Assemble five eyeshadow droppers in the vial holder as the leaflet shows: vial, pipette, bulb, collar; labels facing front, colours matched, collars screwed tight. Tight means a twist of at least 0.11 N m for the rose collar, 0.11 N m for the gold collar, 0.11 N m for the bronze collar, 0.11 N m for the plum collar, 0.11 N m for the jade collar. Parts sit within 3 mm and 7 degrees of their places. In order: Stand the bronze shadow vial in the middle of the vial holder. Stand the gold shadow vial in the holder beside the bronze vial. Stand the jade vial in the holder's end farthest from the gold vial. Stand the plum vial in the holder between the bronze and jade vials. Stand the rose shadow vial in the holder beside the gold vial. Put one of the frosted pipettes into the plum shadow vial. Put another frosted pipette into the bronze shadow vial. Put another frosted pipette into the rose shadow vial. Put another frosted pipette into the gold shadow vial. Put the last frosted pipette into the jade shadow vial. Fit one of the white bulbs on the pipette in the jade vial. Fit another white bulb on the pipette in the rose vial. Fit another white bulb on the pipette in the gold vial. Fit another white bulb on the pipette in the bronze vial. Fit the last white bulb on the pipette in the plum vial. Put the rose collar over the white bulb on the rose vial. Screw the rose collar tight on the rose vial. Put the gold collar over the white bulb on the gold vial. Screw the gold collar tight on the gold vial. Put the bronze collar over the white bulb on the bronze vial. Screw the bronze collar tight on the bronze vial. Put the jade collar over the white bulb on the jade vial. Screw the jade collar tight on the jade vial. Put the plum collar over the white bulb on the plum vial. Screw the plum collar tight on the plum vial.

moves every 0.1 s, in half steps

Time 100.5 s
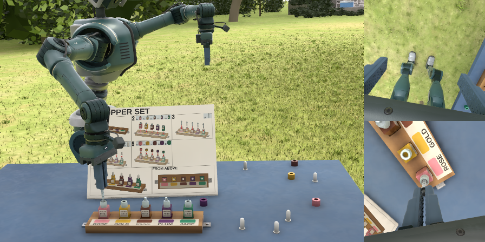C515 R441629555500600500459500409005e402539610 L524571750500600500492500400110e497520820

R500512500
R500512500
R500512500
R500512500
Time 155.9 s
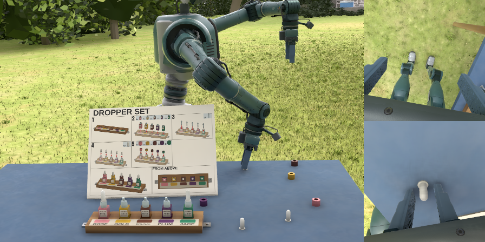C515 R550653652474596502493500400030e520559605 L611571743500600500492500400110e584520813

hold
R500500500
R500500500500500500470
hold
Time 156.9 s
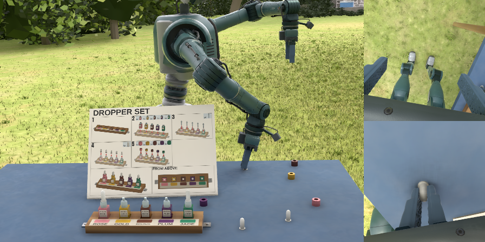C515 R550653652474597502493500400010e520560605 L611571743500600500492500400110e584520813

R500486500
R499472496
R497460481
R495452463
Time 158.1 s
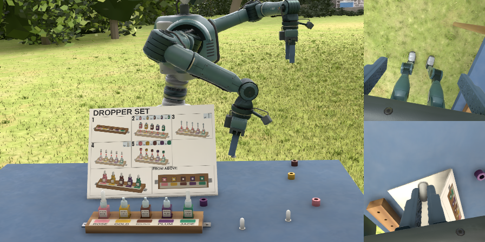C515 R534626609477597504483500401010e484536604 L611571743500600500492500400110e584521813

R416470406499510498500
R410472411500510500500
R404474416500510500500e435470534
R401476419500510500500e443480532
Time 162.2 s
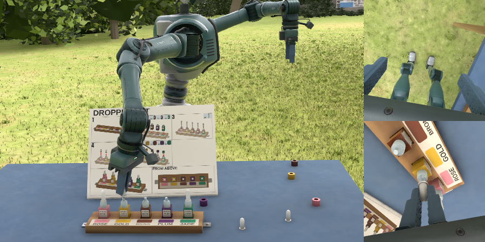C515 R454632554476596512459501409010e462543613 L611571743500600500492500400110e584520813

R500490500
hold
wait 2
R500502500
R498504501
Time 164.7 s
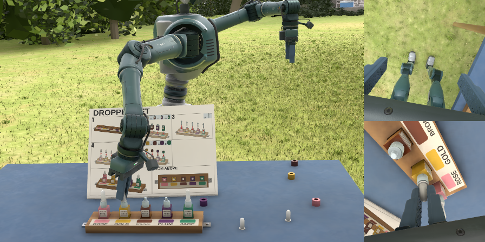C515 R454636554475596511459500409014e463545613 L611571743500600500492500400110e584520813

hold
hold
R500498500500500500506
R500482500
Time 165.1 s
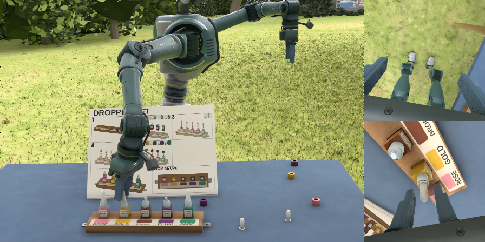C515 R454636554475596511459500409030e463545613 L611571743500600500492500400110e584520813

R500458500
R504438499500502500500
R515430496500506497500
R532434491498512494500
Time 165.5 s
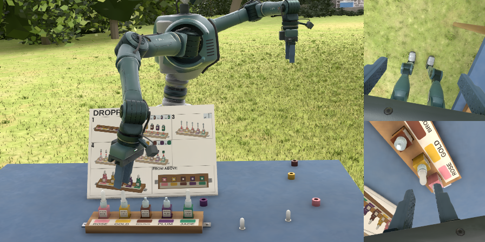C515 R454627554475596511458500409030e461537614 L611571743500600500492500400110e584520813

R554446486496516493500
R578460481494522490500
R600474476494530487500e525500487
R610488476490536485500e524512482
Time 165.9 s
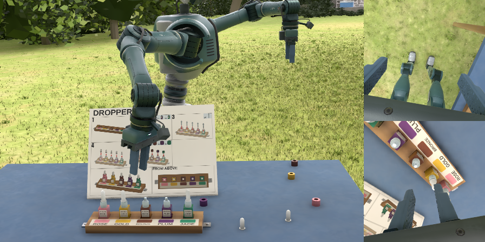C515 R470615550485598510444500417030e464534613 L611571743500600500492500400110e584520813

R616500476487540485500
R617512480486544483500
R618520482483546483500
R618528482480546485500
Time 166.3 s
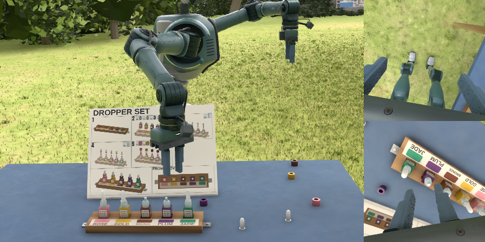C515 R494617546498600502421500439030e469535609 L611571743500600500492500400110e584520813

R616532483480546488500
R614538483480546488500e541512484
R614542483478544490500e553516479
R608548482481538493500e566520479
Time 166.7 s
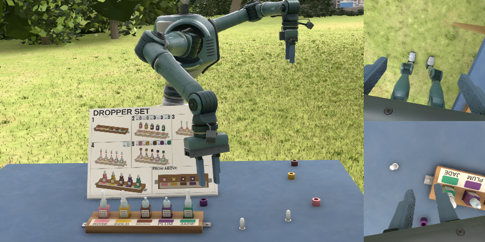C515 R515624542504599489407500464030e479538605 L611571743500600500492500400110e584520813

R596556484483534496500e577524480
R575564487486526496500e575528484
R550566492490520498500e566528492
R526556494493512498500
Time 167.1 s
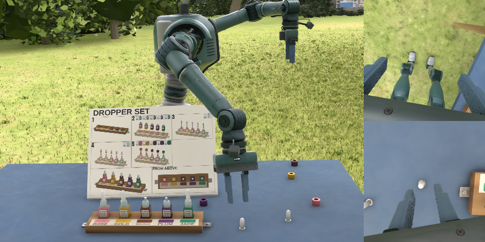C515 R534636539504597477401500485030e494543602 L611571743500600500492500400110e584520813

R512542498494508500500
R502524499
hold
hold
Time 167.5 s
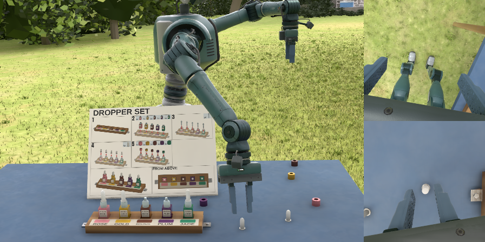C515 R536644539503597474401500490030e499546601 L611571743500600500492500400110e584520813

R500500500
hold
R500512500
R500526500
R500534500
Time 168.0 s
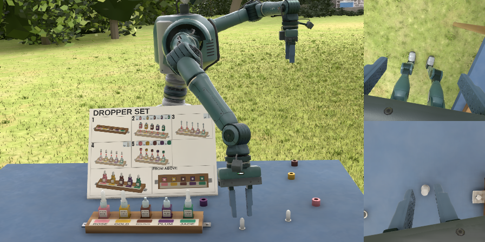C515 R536647539503597474401500490030e501547601 L611571743500600500492500400110e584520813

R503534500
R500530500
R500522500
R500512500
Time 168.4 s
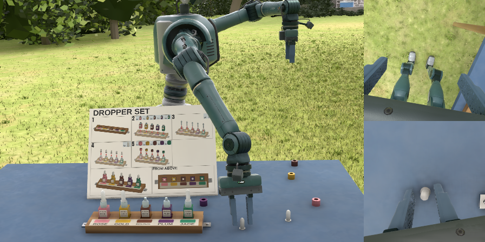C515 R536653539503597474401500490030e505550602 L611571743500600500492500400110e584520813

hold
hold
R501500502500500500470
hold
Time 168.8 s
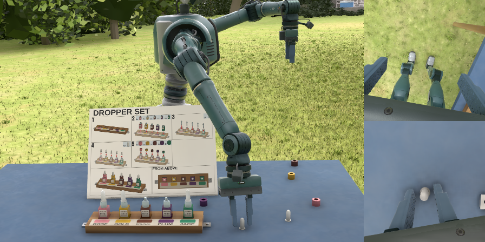C515 R536653539502597474401500490024e506551602 L611571743500600500492500400110e584520813

R500500500
hold
hold
hold
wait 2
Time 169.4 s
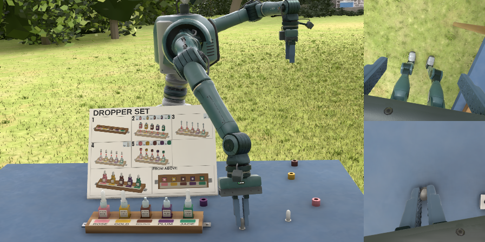C515 R536653539502597474401500490010e506551602 L611571743500600500492500400110e584520813

R500476500500502500500
R496450501500508500500
R483428501502524499500
R467418504502538499500
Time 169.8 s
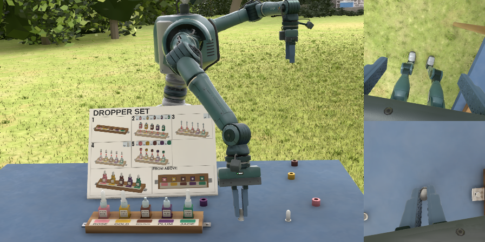C515 R535644539501597474400500498010e499546602 L611571743500600500492500400110e584520813

R447420508501554502500
R431428511501566502500e431470511
R419440513503574500500e438478513
R414452515502580499500e446478514
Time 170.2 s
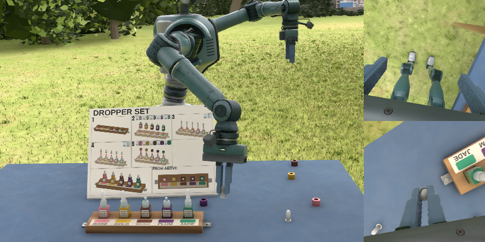C515 R522629541490597477409500541010e484539604 L611571743500600500492500400110e584520813

R410464518500582500500e456478513
R409470519501584502500e459480516
R406476522501584502500e462482517
R401482523500582500500e462482517
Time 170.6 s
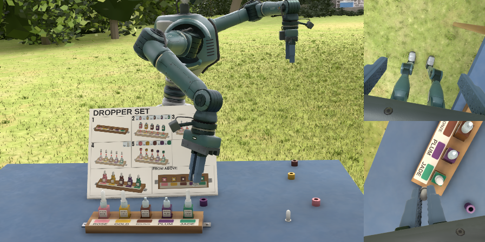C515 R503622545478597487448500586010e475535607 L611571743500600500492500400110e584520813

R394490523500578500500e460486518
R390494524502572499500e460490518
R393506522503558500500e464494520
R403518519501542502500e472500516
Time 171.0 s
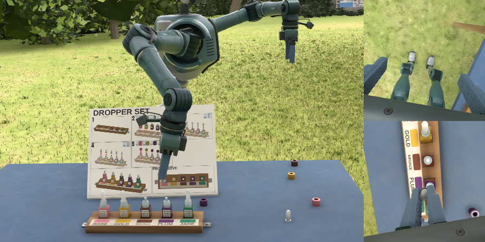C515 R480621550475597500497500600010e467532611 L611571743500600500492500400110e584520813

R431530514498522501500e479508510
R458538509
R477540504500500500500
R490534501
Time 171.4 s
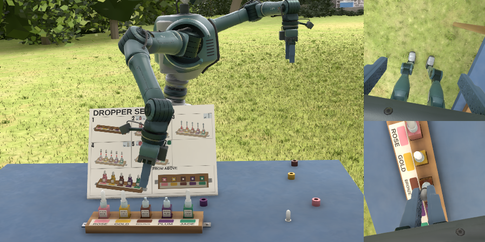C515 R469628553474597502507500600010e465535612 L611571743500600500492500400110e584520813

R497520500
hold
hold
hold
hold
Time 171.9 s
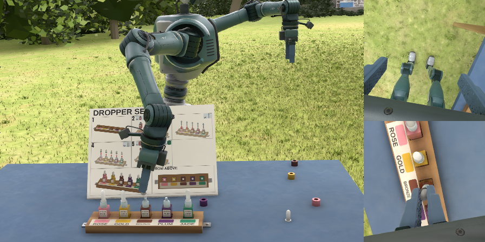C515 R469631553474597502507500600010e465536612 L611571743500600500492500400110e584520813

R503502500501500502500
R503502500500500503500
R506506500501500504500
R504508502
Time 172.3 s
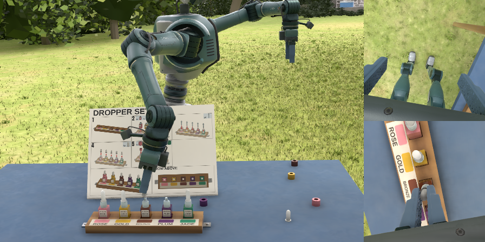C515 R470632553472596503507499600010e467536611 L611571743500600500492500400110e584520813

R503512500500500503500
R500512500
R502510499
R500508500
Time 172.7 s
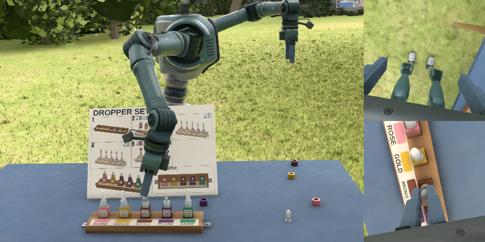C515 R470634553471596502507500600010e468537610 L611571743500600500492500400110e584520813

R500508500
R500510500
R500510500
R500508500
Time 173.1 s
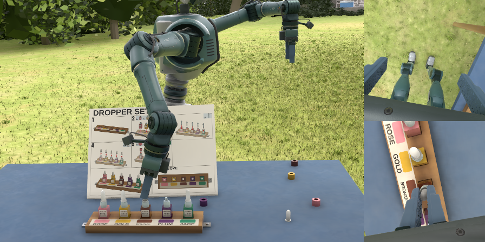C515 R470636553471596502507500600010e469538610 L611571743500600500492500400110e584520813

hold
hold
hold
R500502500500500500514
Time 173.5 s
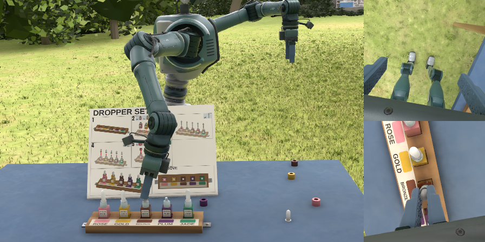C515 R470636553471596502507500600010e469538609 L611571743500600500492500400110e584520813

hold
hold
hold
R500490500500500500506
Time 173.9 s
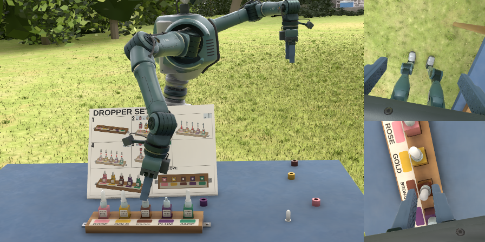C515 R470636553471596502507500600028e469538609 L611571743500600500492500400110e584520813

R500468500
R503452500
R506450500500496500500
R520460499502492499500e489482509
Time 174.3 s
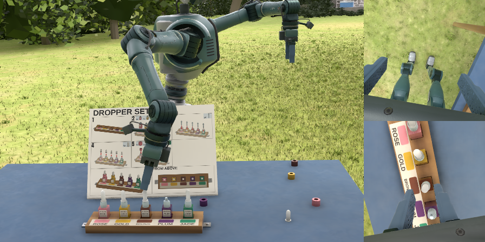C515 R471627553471596502505500600030e467533611 L611571743500600500492500400110e584520813

R541470499502486499500e495492504
R570480496500478500500
R598492496500464500500
R617500496500452500500
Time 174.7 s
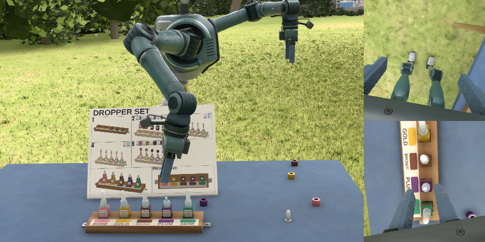C515 R487623552472596496485499599030e469532610 L611571743500600500492500400110e584520813

R622508496500442500500e540514479
R621512495499436498500
R621512495500432497500
R614514496502432499500
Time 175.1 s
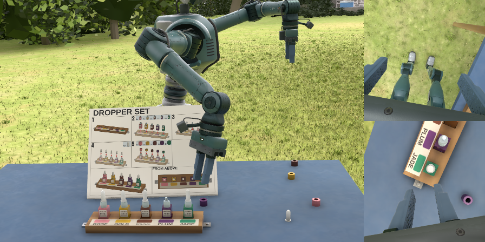C515 R509625551477596486447500585030e477535606 L611571743500600500492500400110e584520813

R614516496500430500500
R614518496500430500500
R615518497502432499500
R617520496500432497500
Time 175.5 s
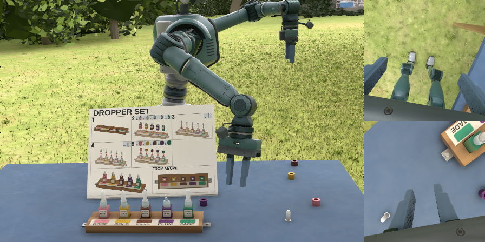C515 R536629550488597477410499543030e489539603 L611571743500600500492500400110e584520813

R618524495500434497500
R618526495500440500500
R617532496500446500500
R602538498500456500500
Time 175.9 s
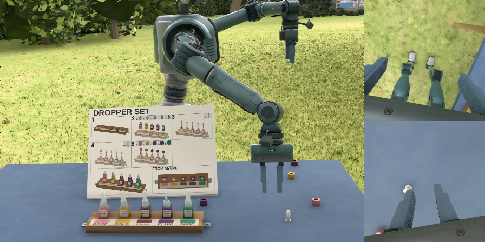C515 R561635549499597475400499502030e505547601 L611571743500600500492500400110e584520813

R574544498499470498500
R543542498499482498500e553524507
R519532497
R509518498499496498500
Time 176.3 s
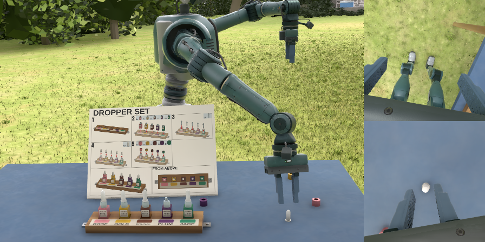C515 R569643549502597474400500491030e516552603 L611571743500600500492500400110e584520813

R500510500500498500500
hold
hold
R500514500
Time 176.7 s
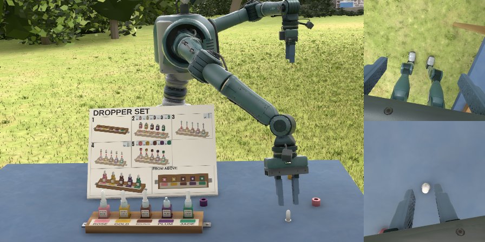C515 R569644549503597474401500490030e517553603 L611571743500600500492500400110e584520813

R500530500
R500538500
R499534498
R500528500
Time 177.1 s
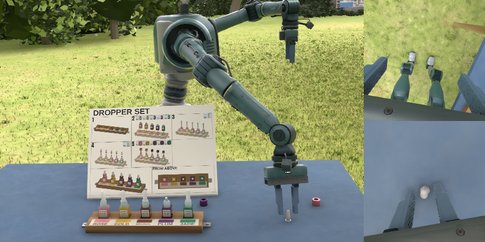C515 R569651548502597475401500490030e520557605 L611571743500600500492500400110e584520813

R501520502
R500510500
hold
hold
R500500500500500500470
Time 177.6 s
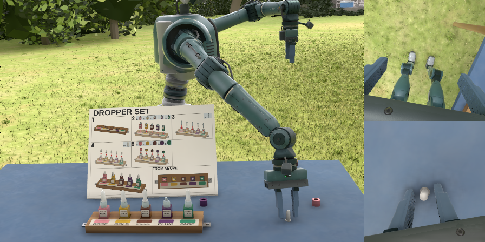C515 R569653549503597475401500490030e522559605 L611571743500600500492500400110e584520813

hold
hold
hold
hold
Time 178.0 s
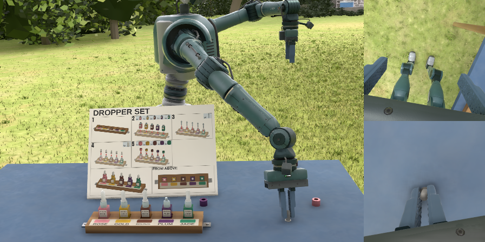C515 R569653548502597475401500490010e522559605 L611571743500600500492500400110e584520813

hold
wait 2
R500478500500502500500
R494454500500504500500
R480436501500508500500
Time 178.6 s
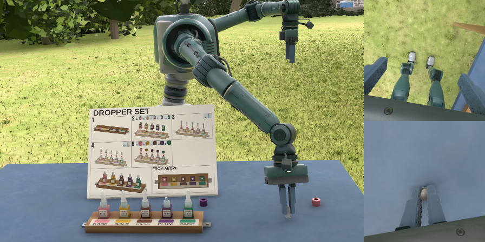C515 R569649548502597474400500491010e519556604 L611571743500600500492500400110e584520813

R463430502500514500500
R436432504500524500500
R410440505500530500500
R389450507502538499500
